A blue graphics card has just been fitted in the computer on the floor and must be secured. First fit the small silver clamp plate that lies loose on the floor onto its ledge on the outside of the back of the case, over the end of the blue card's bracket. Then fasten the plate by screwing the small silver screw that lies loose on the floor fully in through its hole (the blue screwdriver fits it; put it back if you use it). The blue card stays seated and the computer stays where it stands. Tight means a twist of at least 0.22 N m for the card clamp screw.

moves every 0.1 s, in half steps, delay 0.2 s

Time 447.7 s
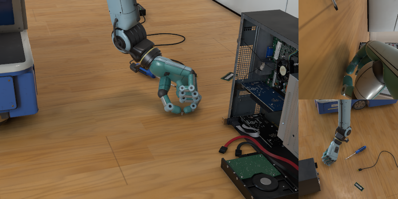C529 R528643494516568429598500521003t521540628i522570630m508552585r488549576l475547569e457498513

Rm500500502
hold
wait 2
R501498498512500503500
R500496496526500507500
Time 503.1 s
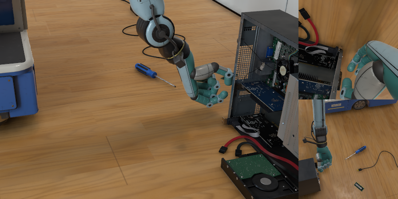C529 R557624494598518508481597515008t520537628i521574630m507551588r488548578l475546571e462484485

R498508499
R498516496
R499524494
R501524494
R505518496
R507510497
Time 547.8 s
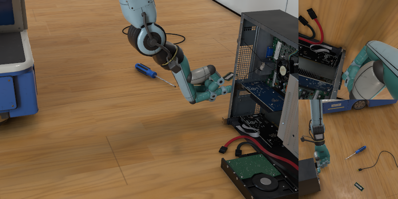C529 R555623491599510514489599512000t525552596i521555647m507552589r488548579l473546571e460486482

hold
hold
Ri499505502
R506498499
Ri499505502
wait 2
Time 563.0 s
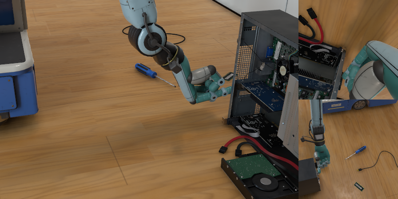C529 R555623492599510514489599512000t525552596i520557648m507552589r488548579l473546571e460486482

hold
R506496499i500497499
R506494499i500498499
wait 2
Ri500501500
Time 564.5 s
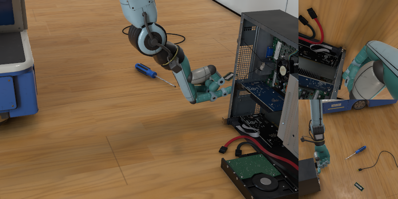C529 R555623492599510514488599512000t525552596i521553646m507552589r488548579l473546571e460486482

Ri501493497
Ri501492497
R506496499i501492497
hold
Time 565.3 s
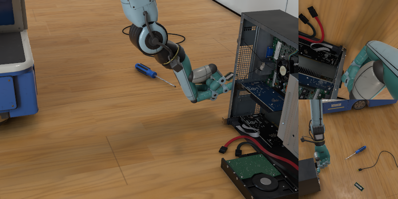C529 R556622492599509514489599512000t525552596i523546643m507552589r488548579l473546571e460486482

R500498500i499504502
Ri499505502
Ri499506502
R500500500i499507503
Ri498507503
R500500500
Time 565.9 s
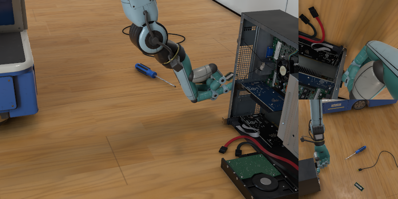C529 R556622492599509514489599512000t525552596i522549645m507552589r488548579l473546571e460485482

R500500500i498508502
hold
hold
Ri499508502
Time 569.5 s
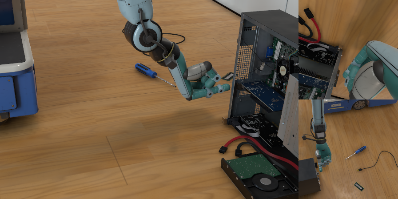C529 R553621494599509514489599512000t525552596i520559649m507552589r488548579l473546571e460484484

hold
R477490514
R455478527
R437464537
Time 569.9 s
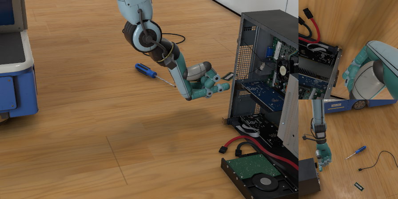C529 R552621494599509514489599512000t525552596i521557648m507552589r488548579l473546571e459484484

R434452539
R434448539
R437448537
R454460528
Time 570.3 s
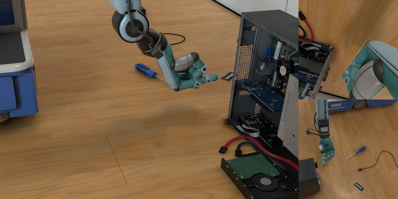C529 R542615500599510514488599512000t525552596i521557648m507552589r488548579l473546571e459474489

hold
R489490507
hold
hold
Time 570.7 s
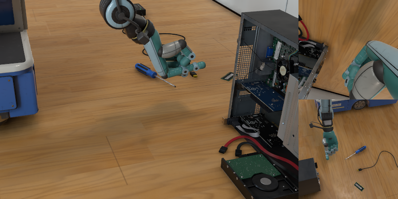C529 R537610503599510514488599512000t525552596i521557648m507552589r488548579l473546571e458468492

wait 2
Rt500501509i499510502m500500504r500500501
Rt498491535i499526505m499503524r500498515l501498506
Rt495463550i499549503m498527549r498512545l501500531
Rt494441540i504552500m498556552r497545562l497529554
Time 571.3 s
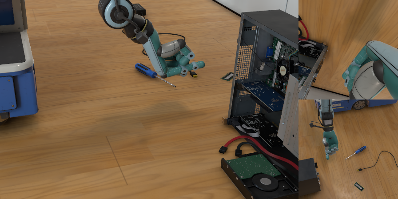C529 R536610503599510514489599512000t525553601i520561649m507552592r488547580l473546571e458468492

Rt496448517i503536497m499566533r497574547l491571545
Rt498470500r499564519l492570520
Rt499488497i502512496m500521500l498542497
Rr500512498l501514494
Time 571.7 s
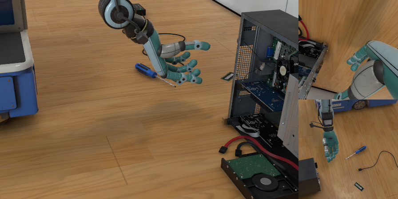C529 R536610503599509514489599512100t518495649i523614651m505613650r485604647l468594631e458468492

Rl501508496
Rm500501500l500504498
Rl500502499
Rl500501499
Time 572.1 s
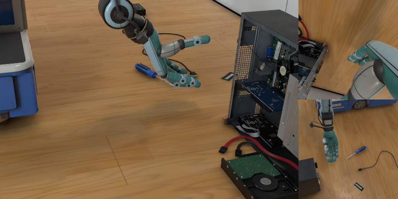C529 R536610503599510514489599512114t517488647i524619650m505625649r485625645l467621623e458468492

hold
Rl500501500
Rl500498501
Rl500499501
Rl500501500
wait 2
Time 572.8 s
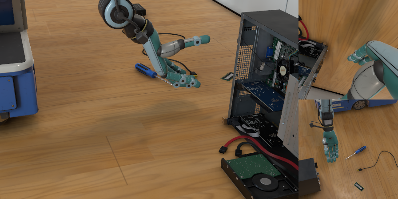C529 R536610503599510514489599512114t517488647i524619650m505625649r485625645l467623623e458468492

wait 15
R496496510511510505500t500507501i501502499m500498500r500498500l500498501
R494494517525518509500t500511501i501498499m500494500r500494500l500495503
R491492525535526512500t500513501i501495499m500491500r500491500l500493503
R489492529538530514500t500511500i500493498m500489500r500490500l500493503
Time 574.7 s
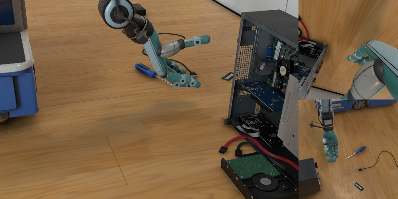C529 R536610504599510512488598515111t518492647i525617650m505623649r485624645l467619624e458467493

R488490530540532515500t500511500i500492499m500489500r500490500l500493503
R488490530539532517500t500511500i500491500m500489500r500490500l500493503
R487492529539532517500t500511500i500490500m500490500r500490500l500492502
R488492530539532517500t500511500i500490500m500490500r500489500l500491501
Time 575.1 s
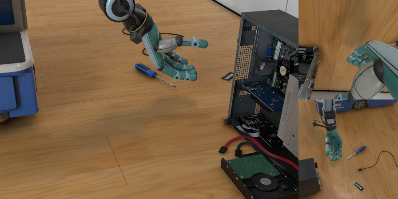C529 R534609507599516499485592536085t518507648i525609649m505610649r485611645l467611628e459463497

R487492532539532517500t500511500i500489500m500489500r500489500l500490500
R485494533539532517500t500502500i500489500m500489500r500489500l500490500
R483494534539532517500t500501500i500495500m500494500r500495500l500495500
R483496534538532519500t500501500i500495500m500495500r500495500l500496500
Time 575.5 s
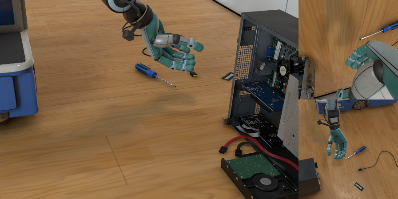C529 R532609511595527487485581557058t518520648i525595649m505596649r485597645l467598630e459460500

R482498536538534519500m500497500r500496500
R481500538537534520500t500499500i500501500m499500500l500498500
R481502538537534520500t501506500i500497500m500498500
R479502539537534520500t500501500i500499500m500499500
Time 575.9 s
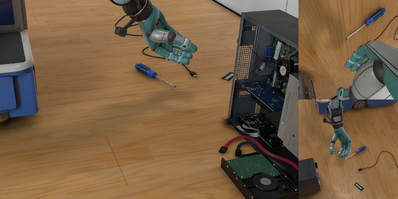C529 R529609516589540477490566574051t518521648i525589649m505590649r485590645l467592630e459457504

R479504539535534519500t500503500
R478504540535534519500t500499500i500501500
R478506540535534519500
R477508542534534521500
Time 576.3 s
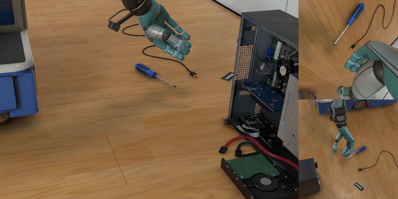C529 R526610522579554470498550587047t518523648i525588649m505589649r485590645l467592630e459455507

R477508542534536521500
R475510541534536521500
R474512543534536521500
R474512545533536523500
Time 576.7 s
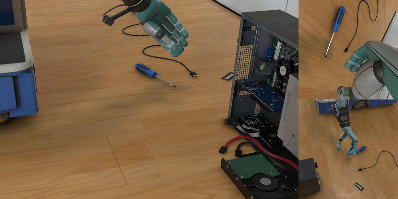C529 R521611528566568468511534593048t518523648i525589649m505589649r485590645l467592630e459454511

R476512546533536523500
R476512546533536523500
R474514545533536523500
R473516547530536523500
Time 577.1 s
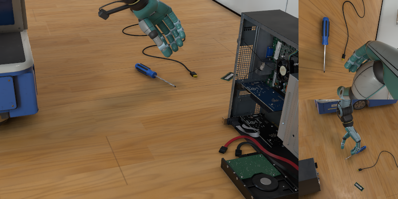C529 R517614535551580469526519594048t518523648i525589649m505589649r485589645l467592630e459454514

R473516547530538523500
R475516548530538523500
R475516548530538523500
R475518548530538523500
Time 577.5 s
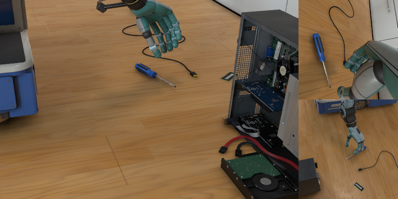C529 R512617541537589474541510591048t518523648i525589649m505589649r485589645l467592630e458455517

R475518548530538523500
R476518546527538524500
R478516547527538524500
R478516547526536523500
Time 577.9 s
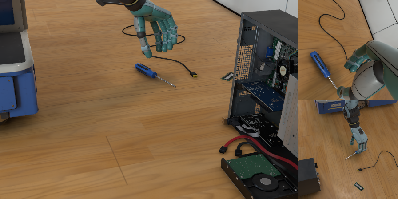C529 R507620550518597484560502580048t518523648i525589649m505589649r485589645l467592630e457458521

R481514542524534522500
R482512536520528517500
R488508523514520511500
hold
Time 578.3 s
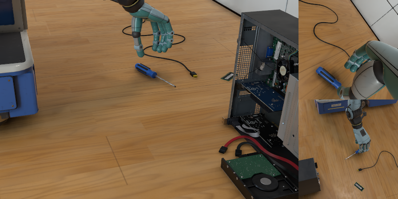C529 R503623558504600495574500567048t518523648i525589649m505589649r485589645l467592630e457460524

hold
hold
hold
hold
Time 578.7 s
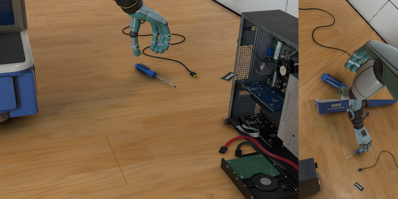C529 R502623560500600500579500562048t518523648i525589649m505589649r485589645l467592630e456461525

R500528500
R501556498
R502580497
R500584496
R502572497
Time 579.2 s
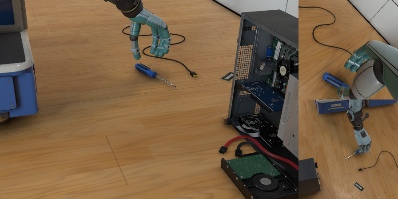C529 R502630560500600500578500562048t518523648i525589649m505589649r485589645l467592630e456467525

R500558496
R501536498
hold
R500508500
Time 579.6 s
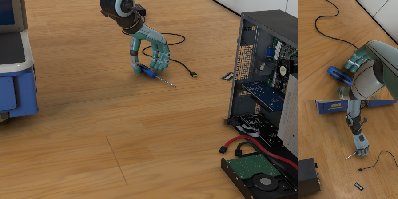C529 R502640559500600500578500562048t518523648i525589649m505589649r485589645l467592630e454478523

R500504500500500500500
R500500500
hold
hold
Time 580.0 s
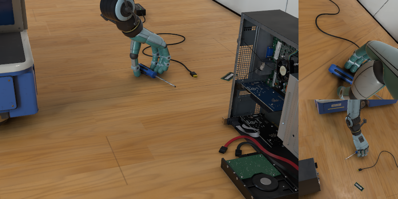C529 R502641559500600500578500562048t518523648i525588649m505589649r485589645l467592630e454479523

R500500500t500503500i500497500m500497500r500496500l500497500
Rt500505500i500496500m500495500r500495500l500495500
Ri500496500r500495500l500495500
Rt500504500i500496500m500495500r500495500l500495500
Rt500504500i500496500m500495500r500495500l500495500
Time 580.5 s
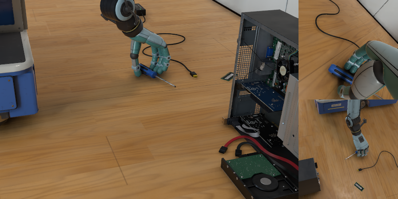C529 R502641559500600500578500562040t518526648i525585649m505585649r485585645l467587630e454479523

Ri500496500m500495500r500495500l500495500
Rt500504500i500496500m500495500r500495500l500495500
Rt500504500i500496500m500495500r500495500l500495500
Rt500504500i500496500m500495500r500495500l501495500
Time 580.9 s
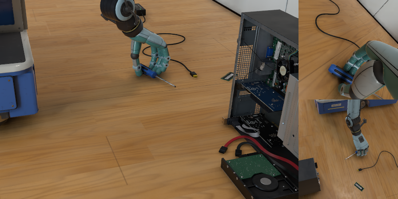C529 R502641559500600500578500562031t518530648i525580649m505579649r485579645l467581630e454479523

Rt499504500i500496500m500495500r500495500l501494500
Rt499505500i500496500m500498500r500495500l500495500
Rt499500500i500496500m500501500r500495500l500495500
Rt500506498i500498499m500498499r500497500
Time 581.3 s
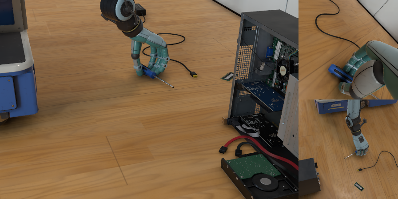C529 R502641559500600500578500562024t518533648i525576649m505574650r485572645l467574630e454479523

Rt501516495i500493498m500494498l500499500
Rt502527491i499489496m500492497r500497499
Rt502528490i499486495m500492497r500496498
Rt502527491m500491497r501495498
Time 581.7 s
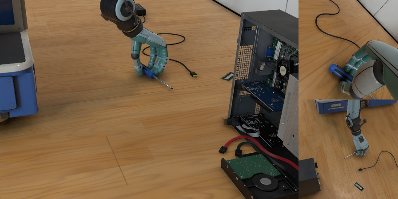C529 R502641559500600500578500562021t519536647i525575649m505574649r485570645l467572630e454479523

Rt501525492i500485495
Rr501497499
Rt500512496i500490497m501495499l500498500
Rt501510496l500497500
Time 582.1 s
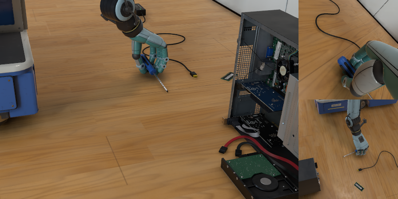C529 R502641559500600500578500562000t520553643i525566646m505566647r486566643l467572630e454479523

Rt501508497i499494499l500496500
Ri499494499m500499500l501498500
Rt501509497i499492498m500498500
Rt501511496i500491497l501498499
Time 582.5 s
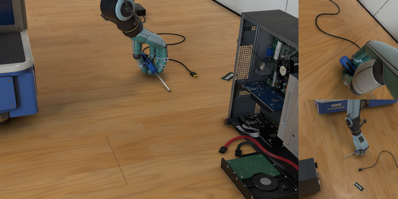C529 R502641559500600500578500562000t519553643i524566647m505564647r486566643l467569630e454479523

Rt501512496i500490497m500498500l500498499
Rt501513495i500489496m500497499
Rt501514494l501500500
Rt501515494i499488496m500497499
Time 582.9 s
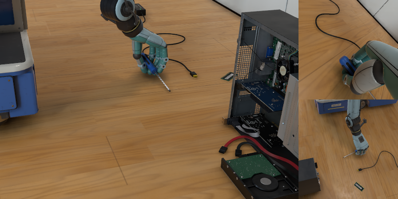C529 R502641559500600500578500562000t519553644i525566648m505562647r486566643l466569630e454479523

hold
Rt502516493
Ri499487495m500497499
R500488500
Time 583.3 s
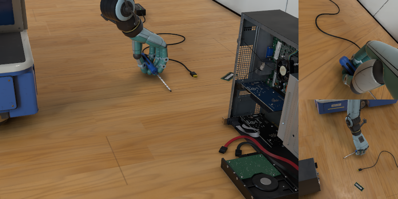C529 R502641559500600500578500562000t519554644i525566648m505561647r486566643l467570630e454479523

R500470500
R500452500i500486495
R500440500l500499500
R500436500t502517493
R500434500
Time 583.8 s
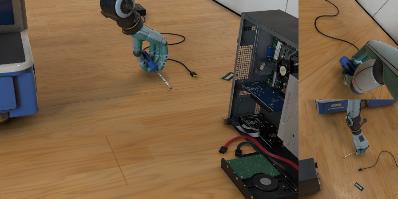C529 R502636559500600500579500562000t519554644i525565648m505560647r486566643l467570630e455473524

R500446500l500498499
R500464500
hold
Rl501499500
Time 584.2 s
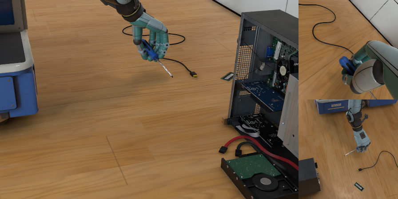C529 R502627559500600500579500562000t519553644i526565648m505560647r486566643l467570630e456464524

hold
Ri498486494
hold
R499494490496494500500
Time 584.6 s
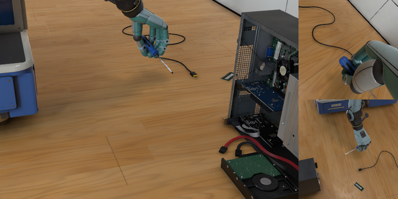C529 R502626559500600500578500562000t519553644i526565648m505560647r486566643l467571630e456463524

R498488473486482501500
R497480456477472500500t503518492
R498476442469464500500
R498474435467462501500
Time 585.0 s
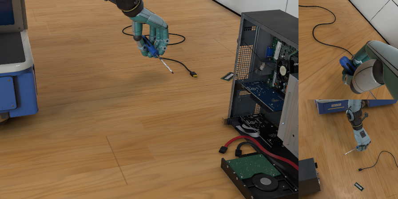C529 R502625557500600496576502565000t519553644i524565648m505560647r486566643l467571630e457461523

R499472429466460502500
R499474426466460502500
R502474424466460502500
R502478421466460502500i500485494
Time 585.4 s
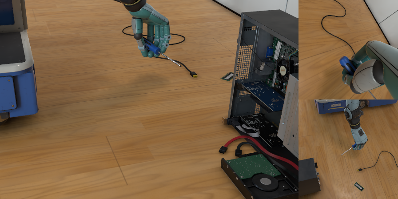C529 R502621547503598480561514578000t519554644i524565648m505560647r486566643l467571630e460454520

R503480419466460502500
R504484418466460502500
R508488415466460502500t502518492
R508492423467464503500
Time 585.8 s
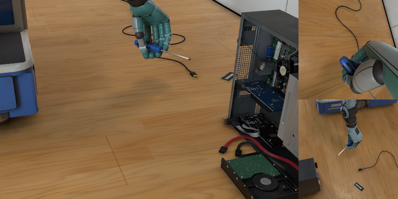C529 R503618534509593464543529585000t519554644i525565648m505560647r486566643l467571630e461449515

R506498433473470502500
R506498445477476502500e425530458
R503500453480478502500e407542457
R505500449480478502500e403548455
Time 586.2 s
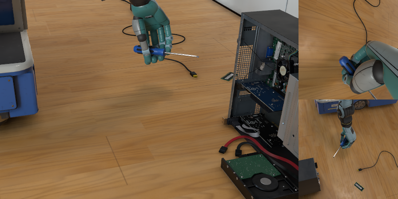C529 R504616521516586451527544586000t519554644i525565648m505560647r486566643l467571630e457450510

R507502436476472501500e420548455
R511506422470468503500
R512510411466464502500e468540468
R515514408462464505500e490536475
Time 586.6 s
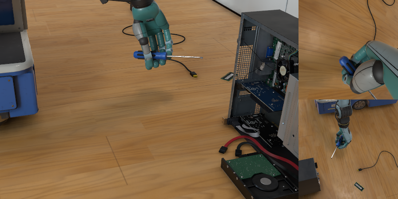C529 R505616514520581445517552584000t519554644i525565648m505560647r486566643l467571630e447455505

R516518406462464505500e505532480
R518520406462464505500r499501501e513534482
R516524406463464507500i498485494e518536483
R516526406463464507500r500499500e513542482
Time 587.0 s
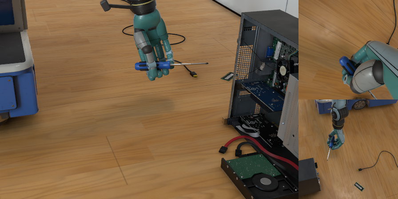C529 R508618498531570435499568573000t519554644i525565648m505560647r486566643l467571630e444462499

R516526406461464509500i499484494r500498499e510546480
R521526409463466507500e516546482
R528524416464468508500e521546485
R538520434470474507500t503519491l501499500e526544488
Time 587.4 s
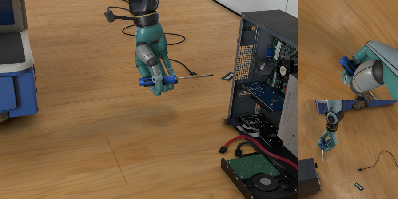C529 R511622483542558430483581556000t519554644i525565648m505560647r485566644l467571630e447468496

R547514461i498484493
R547508484
R535504496496496500500
hold
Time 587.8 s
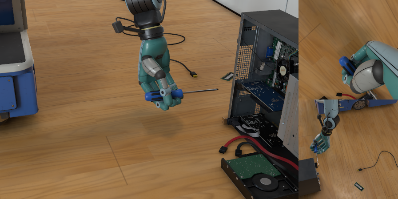C529 R517624473549549428474587541000t519554644i525565648m505560647r485566644l467571631e451474495

hold
hold
hold
hold
